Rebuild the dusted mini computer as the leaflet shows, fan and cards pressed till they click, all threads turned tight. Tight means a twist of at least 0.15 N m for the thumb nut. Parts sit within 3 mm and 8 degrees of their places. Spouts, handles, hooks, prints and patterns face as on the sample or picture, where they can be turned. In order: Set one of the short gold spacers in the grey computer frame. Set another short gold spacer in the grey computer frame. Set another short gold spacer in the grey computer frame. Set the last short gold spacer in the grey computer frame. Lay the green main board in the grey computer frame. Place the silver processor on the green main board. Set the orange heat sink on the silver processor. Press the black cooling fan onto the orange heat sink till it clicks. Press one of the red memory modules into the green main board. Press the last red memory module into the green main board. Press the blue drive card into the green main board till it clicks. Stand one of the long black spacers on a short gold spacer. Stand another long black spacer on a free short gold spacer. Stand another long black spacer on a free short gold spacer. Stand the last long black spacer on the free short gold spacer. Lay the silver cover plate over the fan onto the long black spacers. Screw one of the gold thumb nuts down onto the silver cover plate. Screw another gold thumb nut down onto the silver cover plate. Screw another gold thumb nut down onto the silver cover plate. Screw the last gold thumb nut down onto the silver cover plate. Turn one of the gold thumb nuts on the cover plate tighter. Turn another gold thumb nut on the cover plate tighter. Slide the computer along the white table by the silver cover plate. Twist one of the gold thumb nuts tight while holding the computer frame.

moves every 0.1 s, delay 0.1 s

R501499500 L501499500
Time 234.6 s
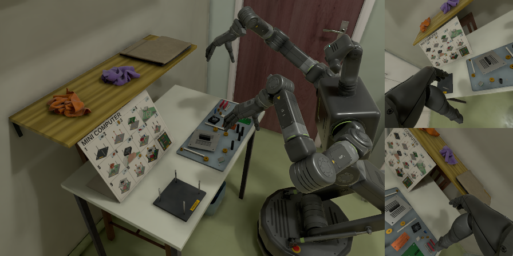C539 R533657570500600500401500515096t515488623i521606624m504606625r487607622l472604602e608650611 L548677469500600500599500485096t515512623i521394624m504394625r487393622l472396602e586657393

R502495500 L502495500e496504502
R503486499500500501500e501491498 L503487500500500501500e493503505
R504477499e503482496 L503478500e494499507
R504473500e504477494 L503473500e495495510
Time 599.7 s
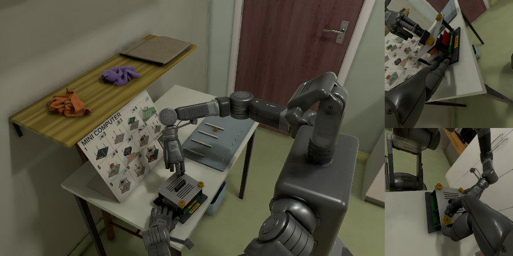C539 R486722456500600499541499409028t515525624i523568625m507568625r490540566l478540559e545671491 L472749399482598510485507401029t555396574i527357597m505347602r482355597l460377585e497695297

R501500501501470500500m500495500 Lm503515514
R501499501501482500500t500503501i500495500m500495500
R500499501501492500500t500498500i500495500m500495500
Ri500495500m500494500
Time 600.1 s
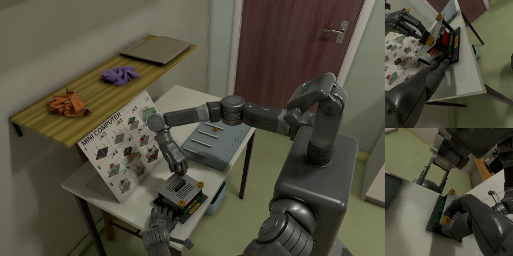C539 R486722455500600500571500429020t515528624i523563625m507563625r490540566l478540559e540669485 L472749399483598510485507401030t555396574i527357597m505347602r482355597l460377585e497695297

Rt500504499i500499499m500498499 Lm503514513
R500501502500502500500t501514497i499495498m499494497r500500498l501500499
R500501502500505500500t502524493i498491496m499490494r500500497l501500497 Li500508509
R500500501500512500500t503526491i498488496m499487494
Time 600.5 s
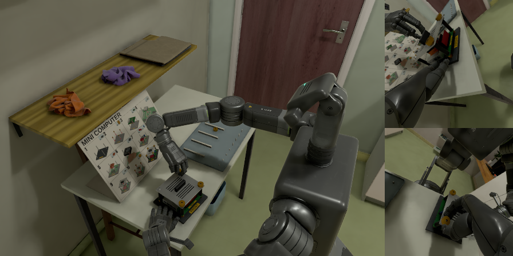C539 R486722455500600500572500430017t515528624i524561625m506561626r490540566l479540559e539669484 L472749399482598510485507401030t555396574i527357597m505347602r482355597l460377585e497695297

R500500501500521500500r500500497l500500497
R500500501500532500500r500500497e521503527 Li501507508
R500500501500537501500r500500497l500500498 Li501508508
R500500500499534501500r500500497l501501498
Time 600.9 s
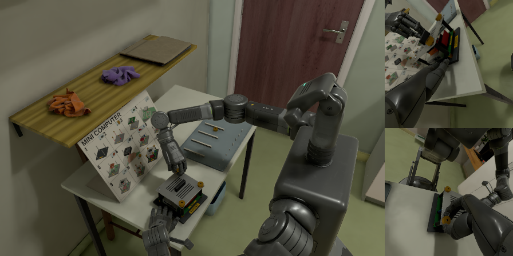C539 R486722456501600501547500412014t512531624i524560625m506560625r490540562l479540555e545670492 L472749398482598510485507401030t555396574i527356597m504347602r482355597l460377585e497695297

R500499500499526500500t509523492l501501498
R499499500499514500500t511524492r500501497l500501498 Li501507507
Li501508507
Rt513524491l500501498
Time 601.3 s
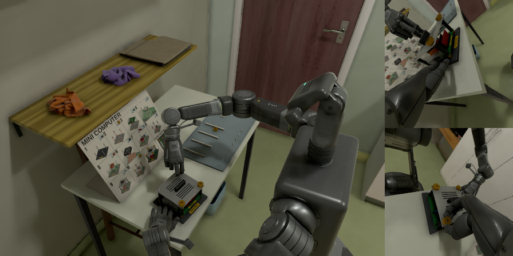C539 R486722455500600500512500401013t508531623i524558625m506560625r490540559l479541553e553672500 L472749399482598510485507401030t555396574i527356597m504347602r482355597l460377585e497695297

Rm499487494r499501499 Li501508508
R500500501500507500500t514524491l500501499 Li501509509
R500500501501527500500e520496518 Li501508508
R501500501500539500500t514524491i497489495r500501499 Li501509509
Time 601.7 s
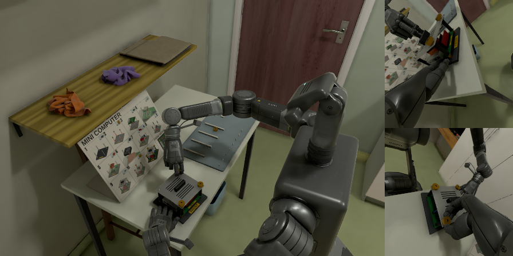C539 R486722455500600500503500400013t510531623i524559625m505560625r490541557l478542551e556672504 L472749399482598510485507401029t555396574i527357597m504347602r482355597l460377585e497695297

R502499501499526500500
Rt514523492i497486495m500492496r500502499 Lm504514514
R501499500500502500500
R501499500
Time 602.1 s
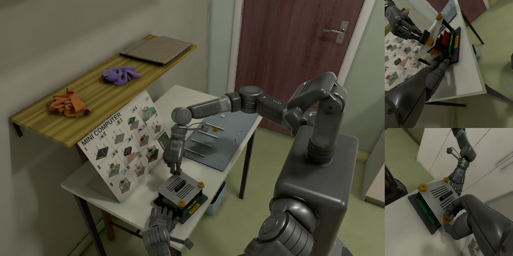C539 R486722456500600499472499404011t510533623i524561625m505556624r490542556l478542551e561671507 L472749399482598510485507401029t555396574i526357597m504347602r482355597l460377585e497695297

Rt514523492i497484494m500494497 Lm504513513
Rt510515495i498489496m500496498 Lm504512512
Rt502503499i499497499m500499500
R500500500501499500500t500499500i499501500m500501500
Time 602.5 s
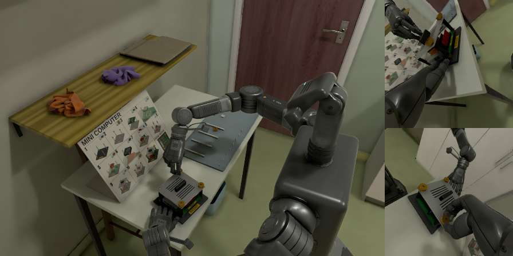C539 R486722456500600500472500404011t511533623i525562625m505555624r490543556l478542551e561671508 L472749399482598510485507401030t555396574i526357597m504346602r482355597l460377585e497695297

R500500500501498500500t500499500i499502500m500502500 Li502509510
R500500501500495500500t500498500i500502500m500503500
R500499501500489500500t501498500i500502500m500503500 Lm504512512
R500499501500480500500t502494500i500506500m500509501r500499502l500499501 Li502508508
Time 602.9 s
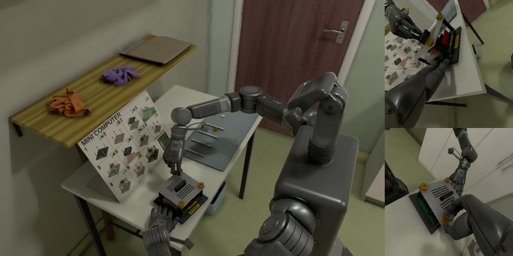C539 R486722456500600500476500403015t510530623i524564626m505557624r490543556l478542551e560671507 L472749399482598510485507401030t555396574i526356597m504346602r482355597l460377585e497695297

R500500501500470500500t503495501m501509501r500498506l501498505e478498482
R500500501500465499500t504504501i499494500m501498501r500497510l501497508
R500499500500468499500t503505501i499494500m501497501 Li502509509m504512511
R501500500500476500500t502506500i500493499m500496500l500499504
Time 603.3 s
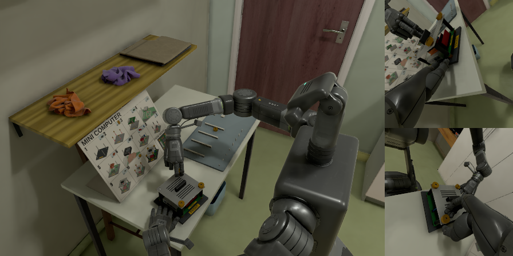C539 R486722456500600500515500401025t513526624i524568626m506565625r490541562l479540556e552671500 L472749399482598510485507401030t555396574i526356597m505346602r482355597l460377585e497695297

R502500501500485500500t501505500i500499499m500495500 Lm503513512
R501500502500493500500t500501500 Li502510510m503515513
Rt500502499i499497499m500500499
Rt501511496i499492498m500496497r500500498l500501498
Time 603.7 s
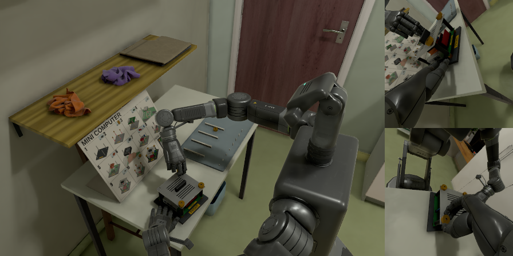C539 R486722456500600500540500408018t515530625i524566626m506560626r490540566l479539560e547671494 L472749399483598510485507401030t555396574i527356596m505346601r482355597l460377585e497695297

R501500501501502500500t502520493i498487496m500492495r500500497l501500497 Lm503515514
R501500501500508500500t503525491i498485496m500488495r500500497l501500497
R500500501500526500500i498485495r500500497l501501497e518500520
R500499500500537500500r500500497l501501497
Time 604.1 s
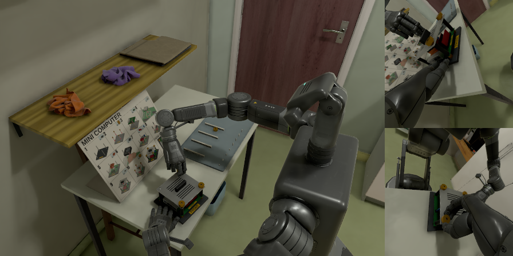C539 R487722456500600500535500406014t515532624i524564625m506560624r490540563l479539557e548671495 L472749399483598510485507401030t555396574i527356597m505347601r482355597l460377585e497695297

R501499500500525500500r500500497
Rt507524491i497488496r500500497l500500498 Li502510509m502516515
hold
Rt510524491m498488494r500501497l500500498 Lm502515514
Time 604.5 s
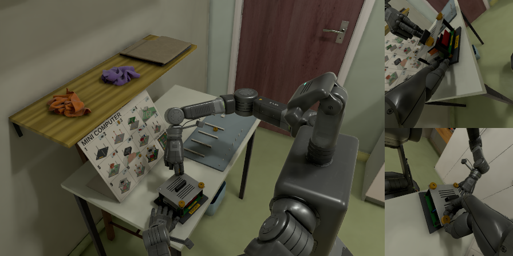C539 R487722456501600500501500400013t510533624i525562625m507560625r490540559l479540554e555671503 L472749399483598510485507401029t555396574i527357597m505347602r482355597l460377585e497695297

R500500501500507501500 Li501510510
R500500500500527501500 Li501511510m502514514
R501499500500539500500t510524491i497488496r500501499l500501499e527494522 Li501510510
R502499499499527500500t510523491i497486495m500495498
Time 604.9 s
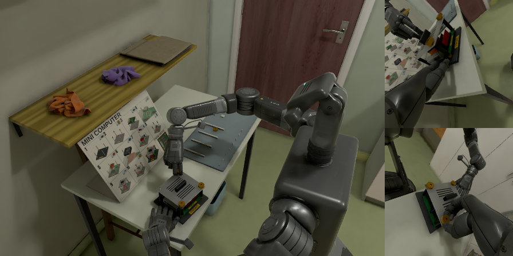C539 R486722456500600501476501403010t511534623i525562625m505555623r490541557l479540552e562671508 L472749399483598510485507401029t555396574i527357597m505347602r482355597l460377585e497695297

Li501509509m502514513
Rt514522491r499501499l500501499 Lm502513512
hold
R500497499t510515495i497491497m500496498r500501500
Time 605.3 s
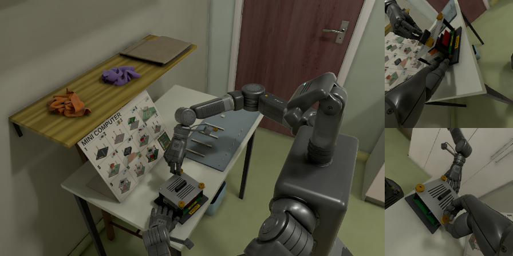C539 R487722456500600500462500407009t509535623i525562625m505556623r490542556l478541551e563670509 L472749399482598510485507401029t555396574i527357597m504347602r482355597l460377585e497695297

R500493499t502503499i499498499m500499499r501500500l500499501
R500488499t500499500i500501500m500501500r501499501 Li502509509
R500485499t500499500i500501500m500502500
R500490500t500495501i500504500m500506501r500499502l501500501
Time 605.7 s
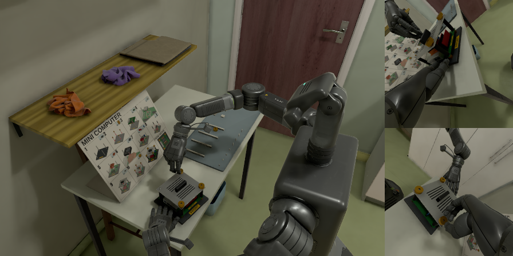C539 R487718455500600500462500407010t510535623i525563625m505557623r491541557l478541552e563669510 L472749399482598510485507401029t555396574i526357597m504347602r482355597l460377585e497695297

R499495501t503490501i500507500m500511501r499500503l501499504 Li502509509
Rt504491501i499505500m501510502r499499503l500499503
R500500501t504494501r500499506l500499505
Rm501503501
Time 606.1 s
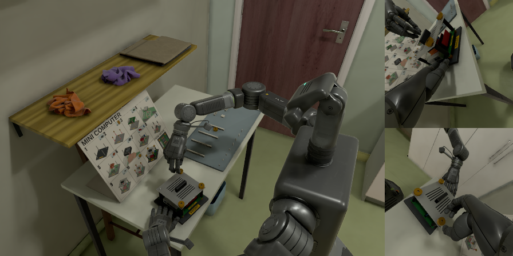C539 R487717455500600500462500408027t513526624i524569625m506567625r490541560l478540555e563668510 L472749399482598510485507401030t555396574i526357597m504347602r482355597l460377585e497695297

Rt502499500r500500504l501500504 Li502508509
hold
R501496503500501500500r500500502
R503489507500503500500r500500501 Li503507508
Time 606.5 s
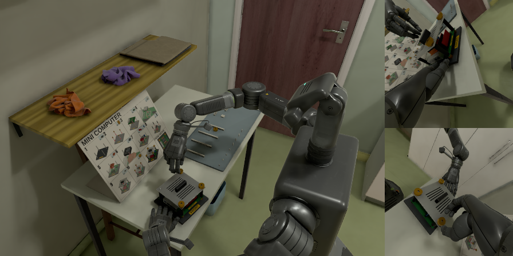C539 R487717455500600500462500408030t515524624i524569625m506569625r490540565l479539559e563668510 L472749398482598510485507401030t555396574i526356597m504347602r482355597l460377585e497695297

R508487517500508500500e516490511 Li503508508
R513491528500513500500e527490516
R518496539500518500500e539493520 Lm502514513
R522500546500522500500e545496520 Li502507508
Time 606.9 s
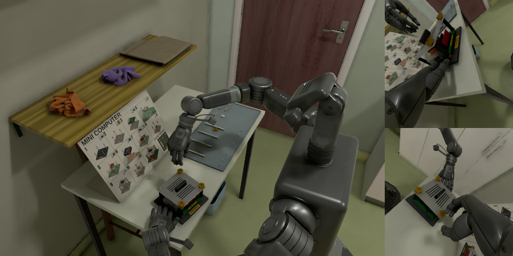C539 R492713467500600501446500416030t515524624i524569625m506569625r490540566l479539559e575664516 L472749399482598510485507401030t555396574i527356597m504346602r482355597l460377585e497695297

R524504549499524499500e548498518 Li502508508
R523506549499523500500e547498514 Li502508507
R523508548500522500500 Li503508508
R523508548501523499500 Li503509508
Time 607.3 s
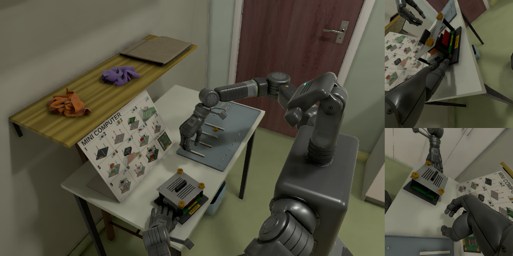C539 R502715488500600500420499440030t515524624i524569625m506569625r490540566l479539559e595663523 L472749399482598510485507401030t555396574i527357597m504347602r482355597l460377585e497695297

R522509547500523499500
R522509548500523500500
R523509548500523500500
R522509548500523500500e532497499 Li502509509
